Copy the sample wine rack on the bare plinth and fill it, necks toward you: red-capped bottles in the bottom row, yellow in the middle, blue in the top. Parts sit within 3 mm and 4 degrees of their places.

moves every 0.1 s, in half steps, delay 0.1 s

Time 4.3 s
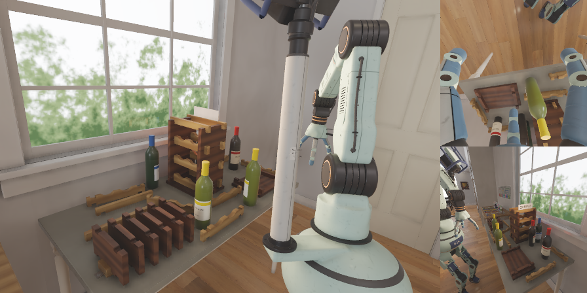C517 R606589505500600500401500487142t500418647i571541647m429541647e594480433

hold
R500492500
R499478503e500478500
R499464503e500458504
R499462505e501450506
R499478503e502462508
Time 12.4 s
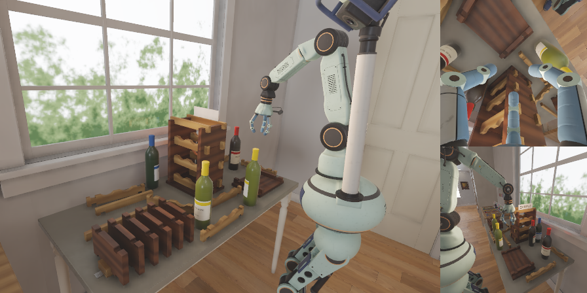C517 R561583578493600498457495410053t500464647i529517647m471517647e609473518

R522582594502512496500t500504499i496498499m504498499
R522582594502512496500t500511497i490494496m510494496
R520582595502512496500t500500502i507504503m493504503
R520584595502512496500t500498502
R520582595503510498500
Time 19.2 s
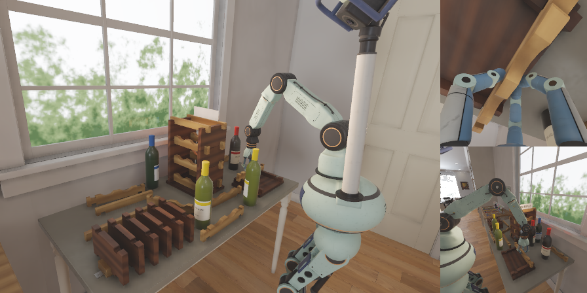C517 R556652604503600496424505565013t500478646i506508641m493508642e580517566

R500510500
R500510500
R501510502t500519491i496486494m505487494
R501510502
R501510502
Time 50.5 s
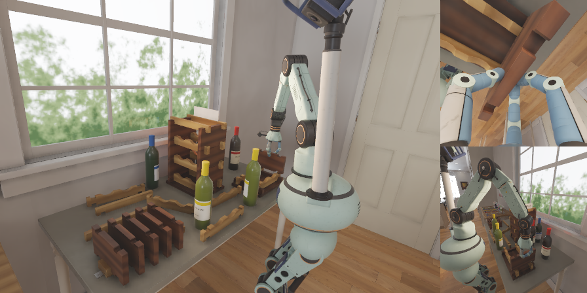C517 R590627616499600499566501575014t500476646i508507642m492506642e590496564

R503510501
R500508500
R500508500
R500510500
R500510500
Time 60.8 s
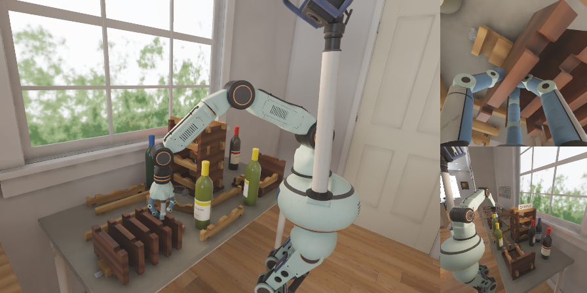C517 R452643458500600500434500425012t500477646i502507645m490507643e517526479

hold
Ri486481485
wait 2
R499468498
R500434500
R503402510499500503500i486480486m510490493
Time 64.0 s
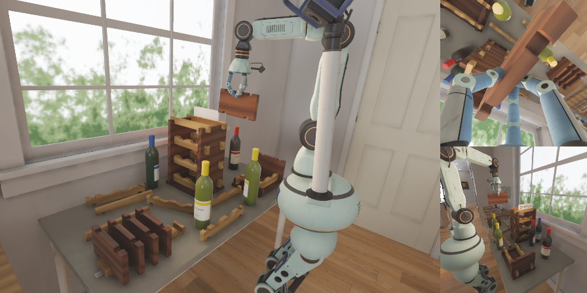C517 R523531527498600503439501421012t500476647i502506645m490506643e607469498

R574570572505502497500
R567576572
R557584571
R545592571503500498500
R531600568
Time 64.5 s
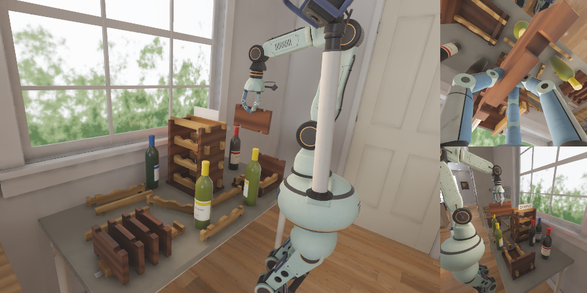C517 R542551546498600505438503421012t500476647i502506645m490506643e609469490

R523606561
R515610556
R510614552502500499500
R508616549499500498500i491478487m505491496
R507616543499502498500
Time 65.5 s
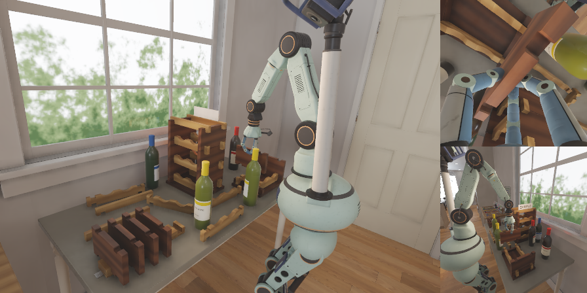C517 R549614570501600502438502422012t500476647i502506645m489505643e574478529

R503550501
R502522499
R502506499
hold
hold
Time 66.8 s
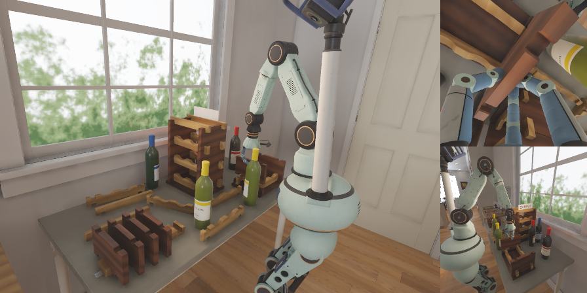C517 R550626571502600502437502422012t500476647i502506645m489505643e567485539

R500504500500498500500
R499508498500494500500
R499508498501494502500
R499508498
R500510500
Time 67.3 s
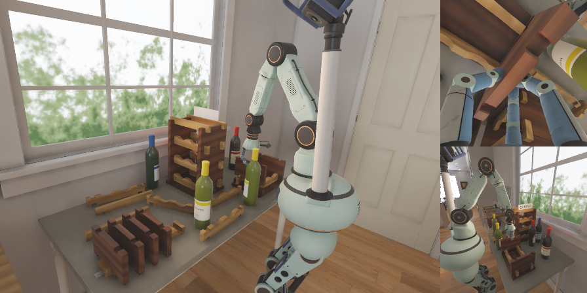C517 R550628571501600502440502420012t500476647i502506645m489505643e567486540

R500510500
R500510500
R500510500
R500510500
R500508500
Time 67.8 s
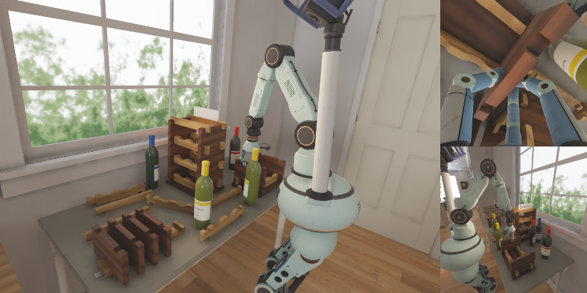C517 R550632571501600502440502420012t500476647i502506645m489505643e565488542

R500508500
R498510501
R498510501m503490497
hold
hold
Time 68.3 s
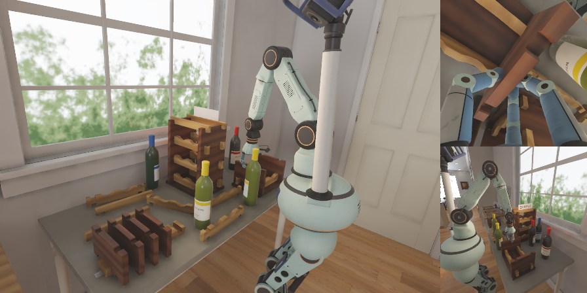C517 R550634571501600502440502420012t500476647i502506645m489505643e563490544

R500498500
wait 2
R500500500
R500502500t500522489i490483489m505494497
Rt500510496i496491496m501496499
Rt500499500i501500500m499500500
Rt500497500i502501500m498501500
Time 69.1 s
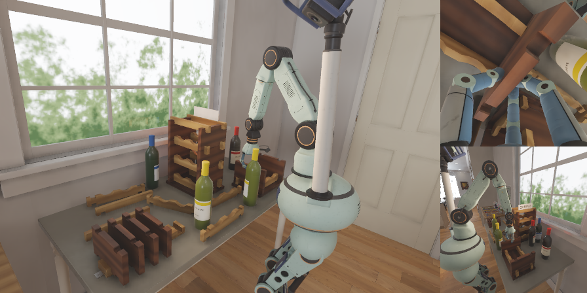C517 R550634571501600502440502420013t500476647i502506645m489506644e563490544

Rt500496500i504502500m496502500
Rt500493499i517507500m491505501
Rt500494500i523509501m490506502
Rt500499500i517506501
R500498500i511503501m493505501
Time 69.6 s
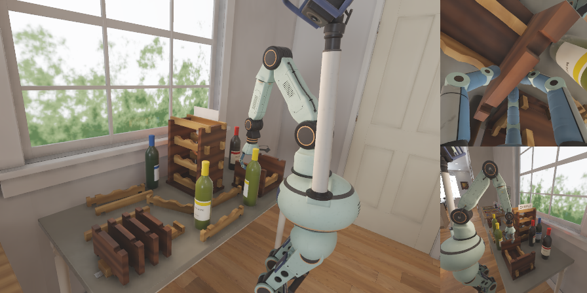C517 R550634571501600502440502420033t500468646i515512645m481510645e563490544

R499480505t500496500i510504501m490507501
R498456513m491506501
R496436535
R493428565500502500500
R488430589
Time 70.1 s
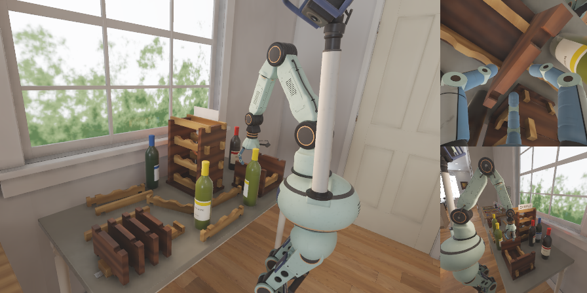C517 R549625575501600502440502420056t500464647i531518647m469518646e568485540

R486436597497502499500i501500500
R485440600497504499500
R486442602500504500500
R486444604
R485444603500502500500
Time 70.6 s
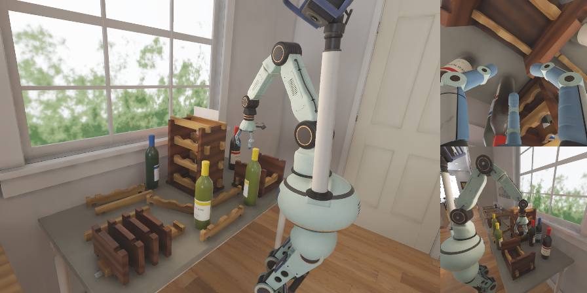C517 R546607601501600501437501422058t500463647i532518647m468519647e572485543

R484444601500504500500
R484446601
R482448602501504502500
R480450603
R475462606500502500500
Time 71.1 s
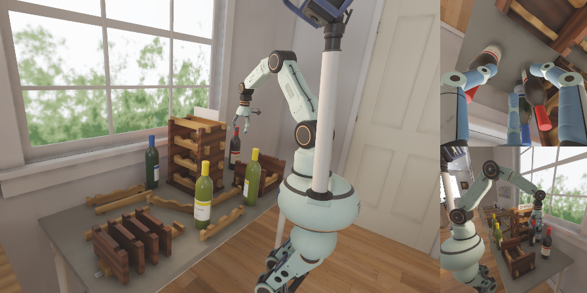C517 R541591629500600500435500424058t500463647i532518647m468519647e571494556

R470480602500502500500
R475504578
R485528544501502502500
R492526519
R497512507
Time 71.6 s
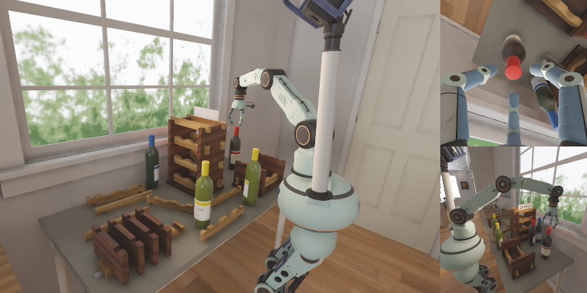C517 R535588652500600499434500425058t500463647i532518647m468519647e568514572

hold
hold
R503518493t500502500i498499500m502499500
R504538488502500499500t500503499i495497499m504497499
R504546491t500511497i485492496m514492496
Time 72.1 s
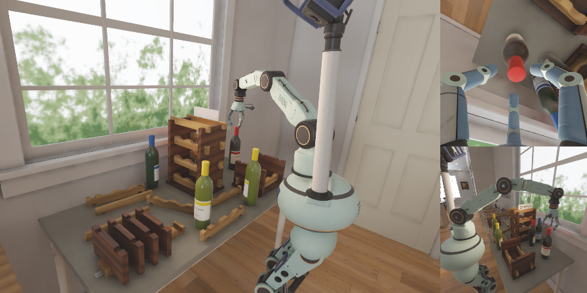C517 R535591652500600500434500425057t500464647i532518647m469518647e567515573

R501544497t500504500i496498500m504498500
R500540500t500502501i498499501m502499501
R500534500t500501502i500500502m500500502
R500520500t500503501
Rt500502499i497498499m502498499
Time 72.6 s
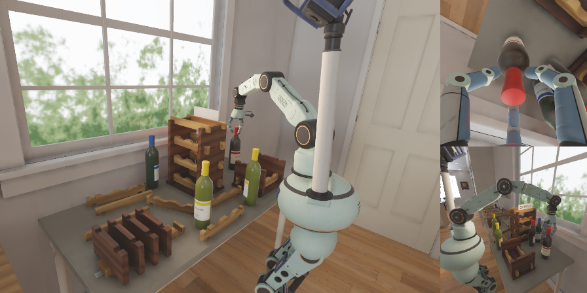C517 R536603651501600500434501425041t500470646i524514646m476514646e567517573

Rt500508497i489493496m511494496
Rt500504499i496497499m504498499
Rt500509497i489494495m511494495
Rt500515493i481490489m519489489
Rt500516492i479488487m522487487
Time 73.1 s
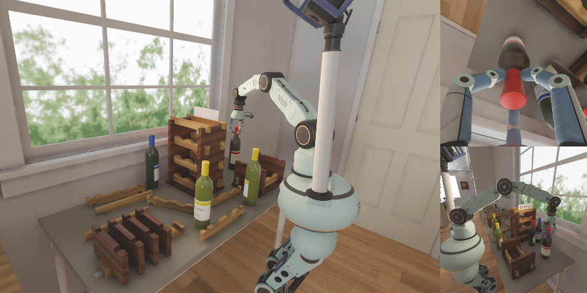C517 R536603651500600500434501425027t500478645i517510645m481511645e567517573

Rt500515493
Rt500515493i479489487
Rt500516493i479489487m522487487
Rt500516492i478488486m522487486
Rt500516492m523486486
Ri477487485m523486485
Rt500517492m524486485
Rt500517491
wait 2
R501478502501506502500
R501460502501512502500
R500450500500522500500
R501448497500532500500
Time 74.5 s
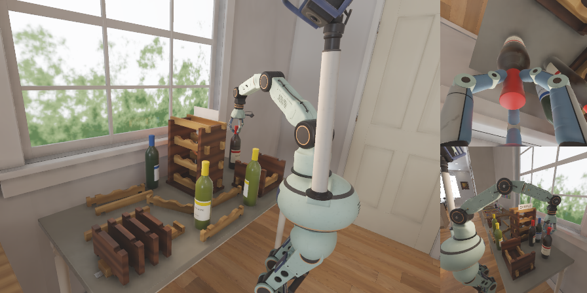C517 R536600651500600501430500428024t500480644i516509644m482511645e567516573

R499456498500540500500
R502464499500546500500
R502470499500548500500
R500470500500550500500
R499474498500550500500
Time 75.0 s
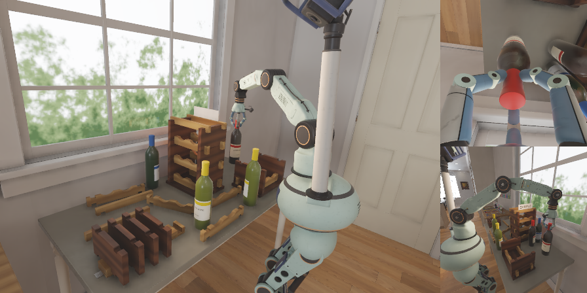C517 R536591651500600500408500460024t500480644i516509644m482511645e568513571

R501474497500550500500
R501472497500542500500
R502470499500536500500
R502466499500532500500
R500462500500528500500
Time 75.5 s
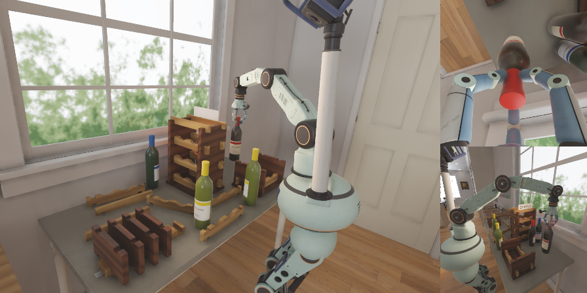C517 R536586651500600500400500503024t500480644i516509644m482511645e568512571

R499460498500518500500i476488484m524485483
R501466497
R501476497
hold
hold
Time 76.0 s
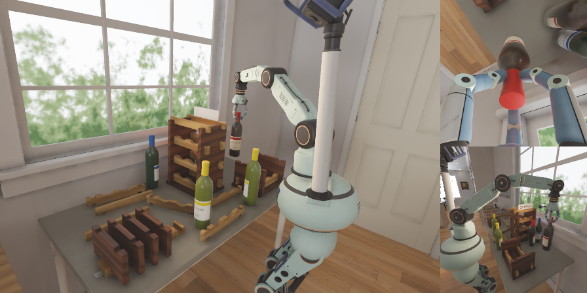C517 R536579651500600500401500517024t500480644i516509644m482510645e568511570

hold
hold
R501492497
hold
R501492497
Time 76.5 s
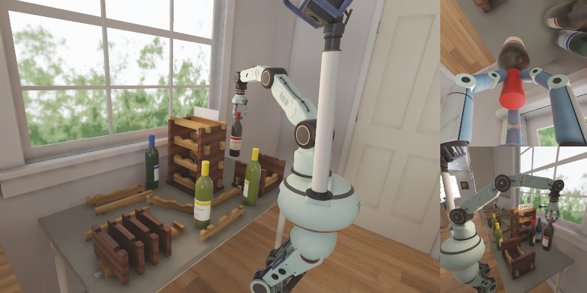C517 R536579651500600500401500516024t500480644i516509644m482510645e568512571

hold
hold
B498502500
B491509500
B482517500
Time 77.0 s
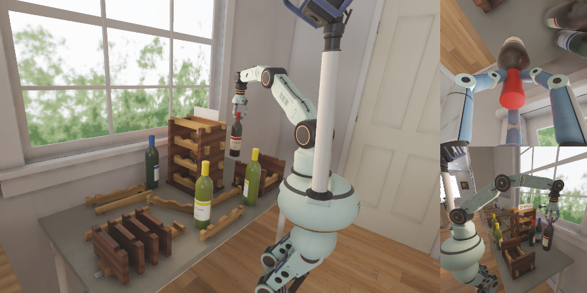C517 R536579651500600500401500516024t500480644i516509644m482510645e568511570

B475524500
B471527500
B472526500
B477521500
B485514500
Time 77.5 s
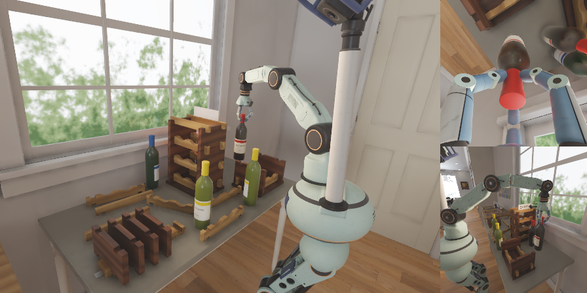C517 R542578633500600500401500516024t500480644i516509644m482510645e575511553

hold
hold
hold
hold
Ri477487485m525486483
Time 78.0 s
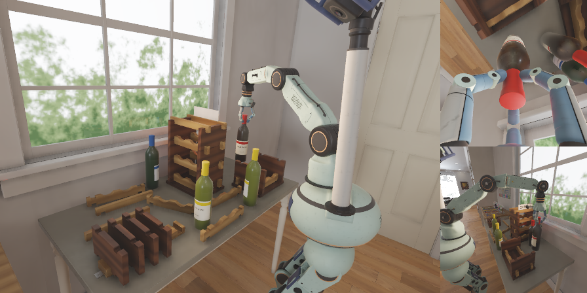C517 R544579629500600500401500516024t500480644i516509644m482510645e576511548

hold
hold
hold
hold
R502492496498500501500
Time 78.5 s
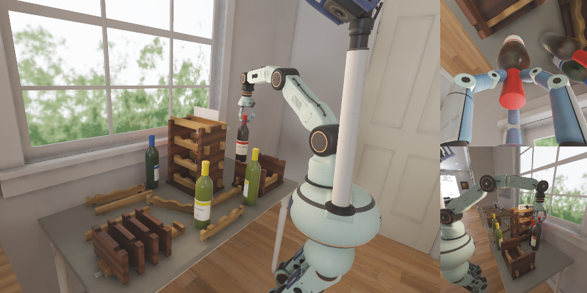C517 R544579629500600500401500516024t500480644i516509644m482510645e576511548

R516492488494502506500
R532492479488508512500
R536490474485518514500
R534492475485528514500
R530492480487538513500
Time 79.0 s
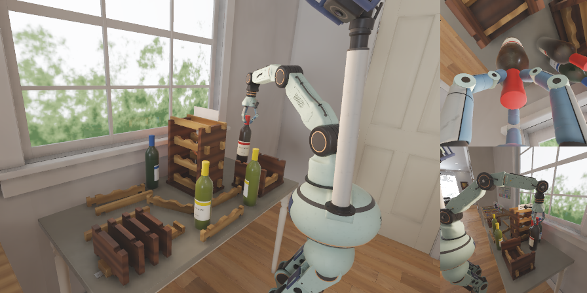C517 R549579625493599493403495523024t500480644i516509645m482510645e581508548

R528492481489546513500
R526492482494550513500
R525492480494550513500
R524492481494550513500
R525492483497550514500i476487483m525486484
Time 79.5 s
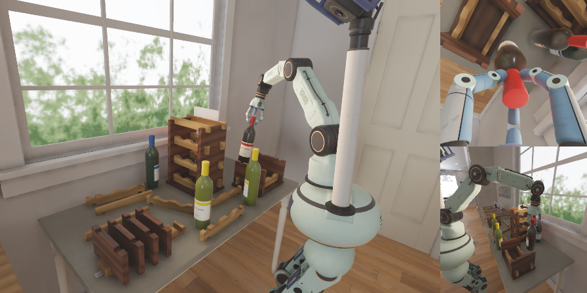C517 R555579620477597491423487562024t500480644i516509645m483510644e588499543

R524492481497550514500
R524492481499550514500
R524492481499550514500
R524492478502550515500
R524492478504550514500
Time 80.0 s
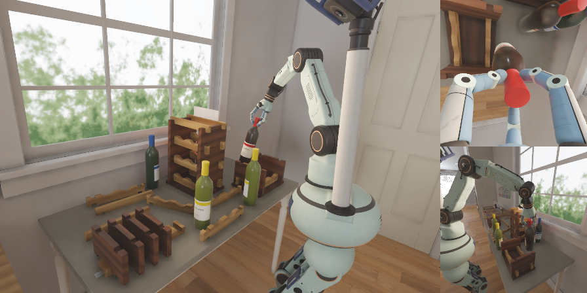C517 R561579616463593504463482591024t500480644i516509645m483511644e594489533

R524492478504548514500
R524494478507548515500t500517492i475487482
R524496478508546514500
R524500478509538515500
R524504478511530514500
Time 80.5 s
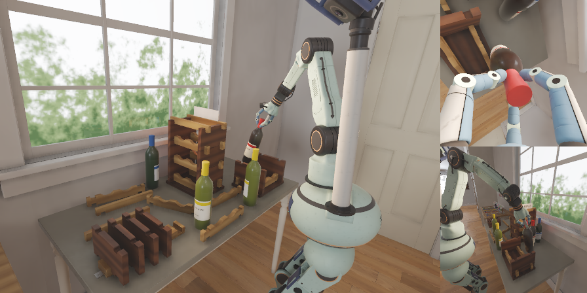C517 R567579611459587526510475596024t500480644i516509646m482510644e597480520

R522514482509520511500
R515518486506508506500
R506510494
R501498497502500503500
R501492497i475486481m525488485
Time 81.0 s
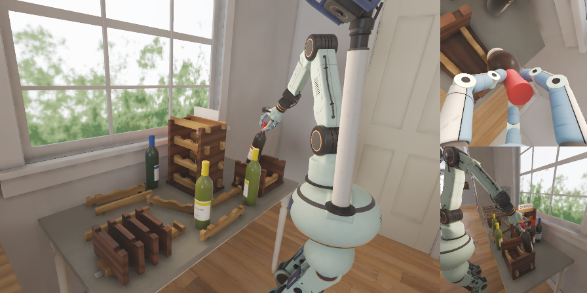C517 R571584608458583538526471592024t500479644i516509646m482510644e599478516

hold
hold
hold
R502492499
R500490500
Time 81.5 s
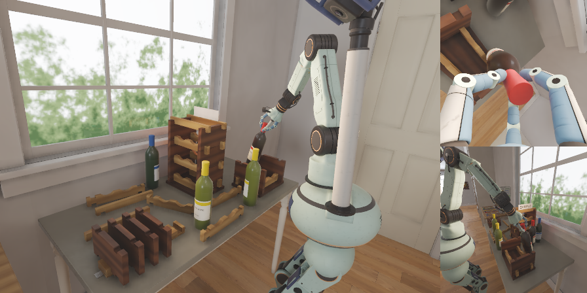C517 R571584608458582538527472592024t500479644i516509646m482510644e599478516

hold
hold
hold
R485506509505500504500
R470520520
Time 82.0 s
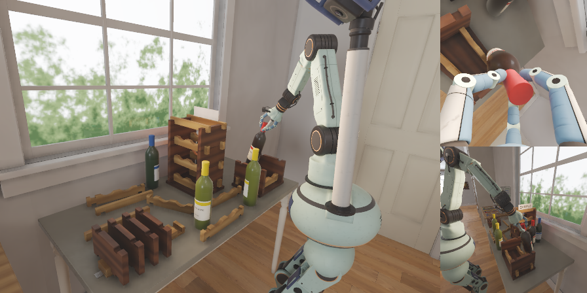C517 R571584608458583538527472592024t500479644i516509646m482510644e599478516

R479536515i474486480m525489485
R500542500503498505500
R529530475
R550514456
R555508448
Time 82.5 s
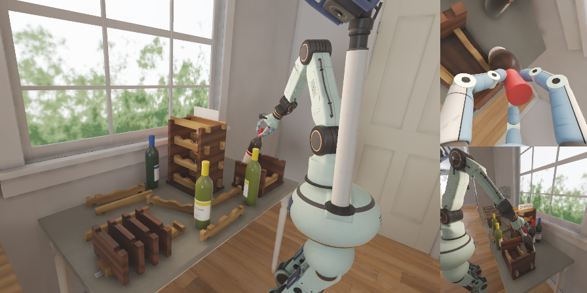C517 R569594609456581538526471592024t500479645i516509646m482510644e598482523

R556514450
R554520454501500502500
R554526454502500503500i477487482m526490484
R551532453506500506500
R549536454507500508500i479488485m527490484
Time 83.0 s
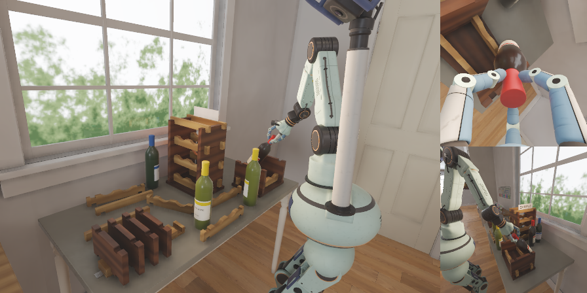C517 R584600597454579540527470591024t500479645i514508643m481509645e604480521

R546542456509500511500
R543548460511500514500
R539554465513500518500t500519490i480489488
R536558467516500518500
R533562469519500519500
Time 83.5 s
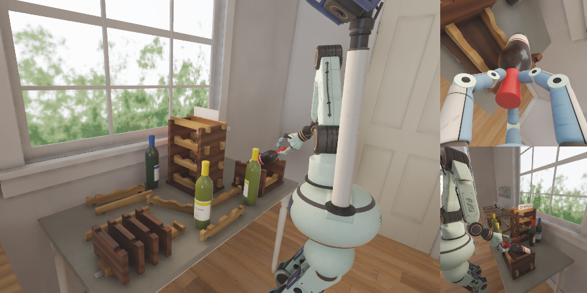C517 R595612586445568548532464588023t500478645i514507641m482510645e616487533

R529564471520500521500i481490490
R525566476518500522500
R520570479516500518500
R517566482511500514500i482490491m527488483
R512558486509500511500
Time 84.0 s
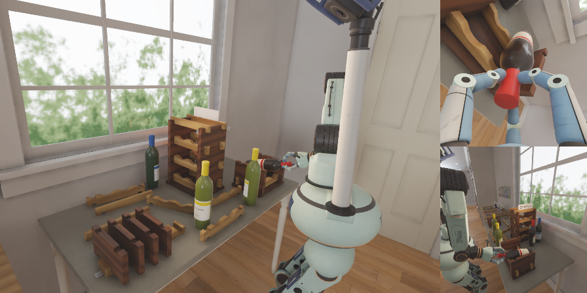C517 R603630580434546559540455580023t500478645i513507641m481510645e640515552

R508548490t499520489i483490492m527488482
R506540494500500500500
R504536495
R502532496
R502518499
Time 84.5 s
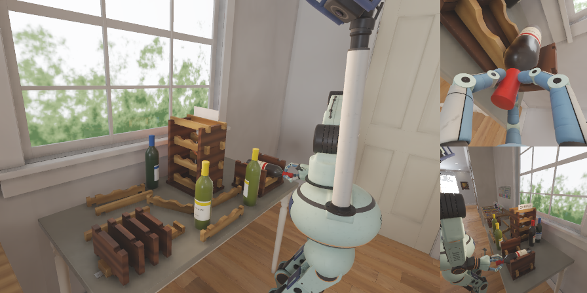C517 R606643577431538562543453577024t500478645i514508642m481510645e650534557

hold
hold
R497500499t499516492i487492493m522490487
Rt500506498i495497499m508496497
R498500501t500499500i501500500m499501500
Rt500497500i503501501m498501500
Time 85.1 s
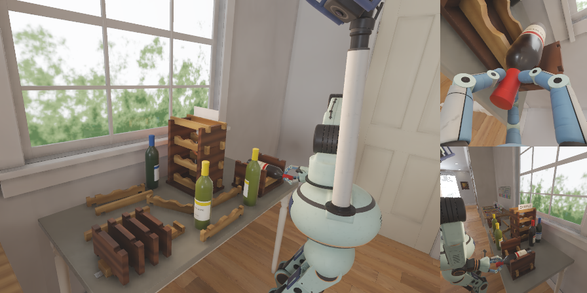C517 R606645577431538562543453577025t500478645i514508642m481510646e650537557

Rt500495500i505503501m496502500
Rt500491500i510506503m494505500
Rt500493501i510506503m493506500
Ri508505503m495504500
R502496499t500495501i508505502m495503501
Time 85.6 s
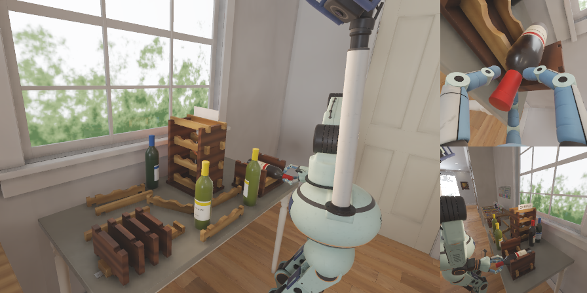C517 R606645577431539561543454578044t500469646i523513645m473515646e650536557

R506478494493500492500i506504501m497502500
R511458491485502483500
R503444493474508472500m499501500
R487440498461514463500t500499500i501501500
R463446508456520459500
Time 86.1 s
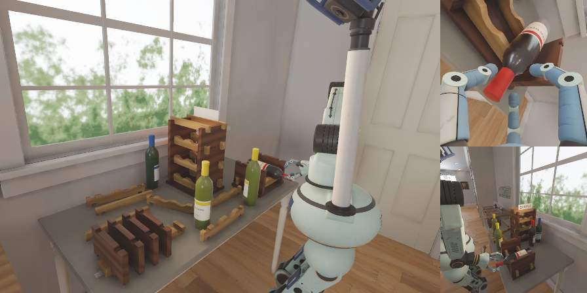C517 R608637575439554558539458582057t500464647i531518646m468518646e643518552

R445456517454524458500i501500500
R440464517455524464500
R445468517458522469500
R460476515467516476500
R473482514478512483500
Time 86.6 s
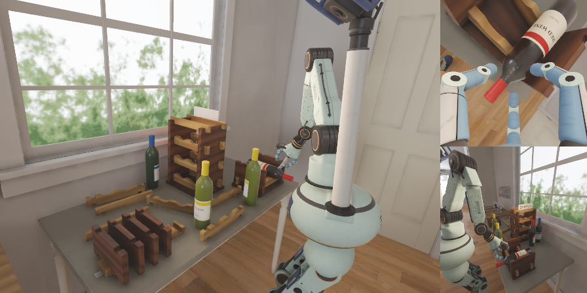C517 R595627578473590536546479587058t500463647i532518646m468519647e604487533

R481488511484510489500
R485490509486508492500
R484492508487506494500
R483492506487506494500
R484492508486508492500
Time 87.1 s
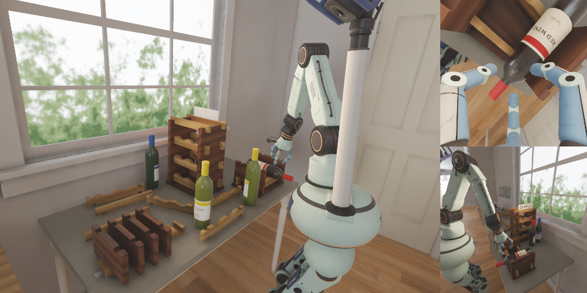C517 R590623580486597522551488585058t500463647i532518646m468519647e596485528

R482490509483508491500
R475488508478510490500
R466482513474516488500
R443468522479526489500
R420456530486536492500
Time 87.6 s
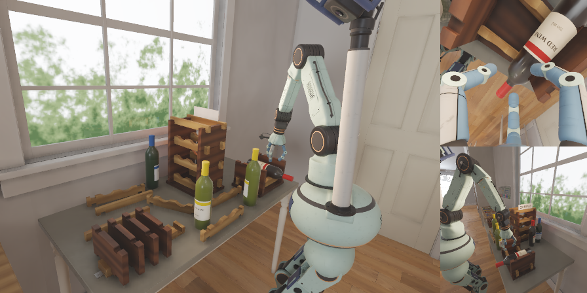C517 R583620582497600504558498581058t500463647i532518646m468519647e591487529

R403448533492542498500
R400446535497544499500
R400446535500544500500
R400448535501544502500
R400448535499544503500
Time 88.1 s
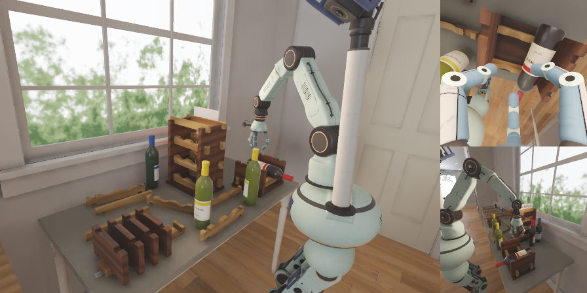C517 R558606591501600498584501554058t500463647i532518646m468519647e581489529

R398446536499544503500
R398448536501544502500
R401450537500544500500
R397454539500544500500
R395460542501544502500
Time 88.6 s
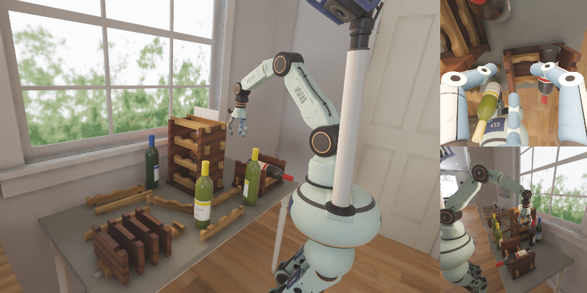C517 R530591601499600498599501514058t500463647i532518646m468519647e571497532

R398476543501540502500
R404494542501534502500
R432518531501522502500
R464532517501510502500
R488522507
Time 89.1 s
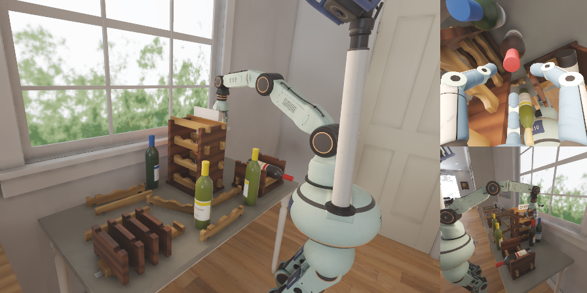C517 R504586611499600499598501481058t500463647i532518646m468519647e557520543

R497508502
hold
hold
R501500502
hold
